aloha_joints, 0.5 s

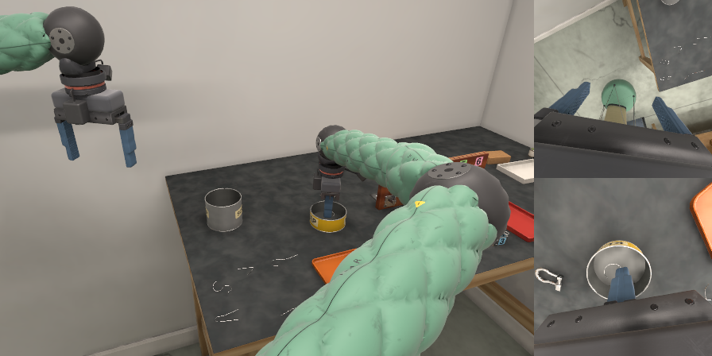R joints 99 33 -114 64 -74 76 -69, 998 -314 36, -1 0 -100, -99 -12 1, 0. L joints 112 39 -89 115 112 -96 77, 638 79 328, 0 0 -100, 0 -100 0, 110. Torso joints 605. Camera 83 -377 631, 85 22 -47, 25 -97 -1
[1.961, 0.681, -1.547, 2.005, 1.951, -1.684, 1.348, 1.00, 1.731, 0.573, -1.997, 1.115, -1.292, 1.332, -1.209, 0.00, 0.605]

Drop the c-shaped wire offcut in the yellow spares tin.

[1.960, 0.681, -1.547, 2.005, 1.951, -1.684, 1.348, 1.00, 1.718, 0.574, -1.997, 1.114, -1.304, 1.311, -1.214, 0.00, 0.605]
